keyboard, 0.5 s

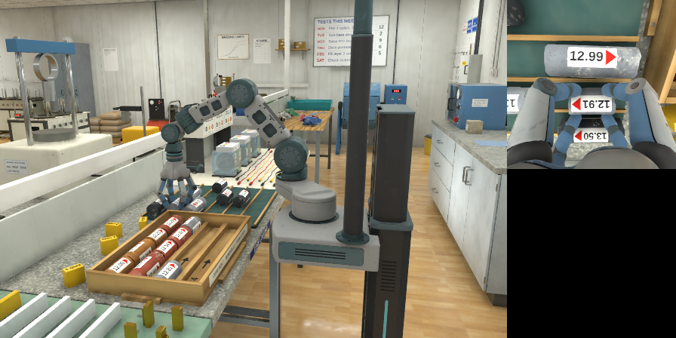R -289 487 1483, 0 100 -1, -85 0 -53, 56, tips 0 -36 156, 37 0 157, 0 39 157, -39 0 157. Base. Camera 537, 0 24 97, 100 1 0

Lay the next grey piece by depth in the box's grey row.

> d3 r56 s16 x16
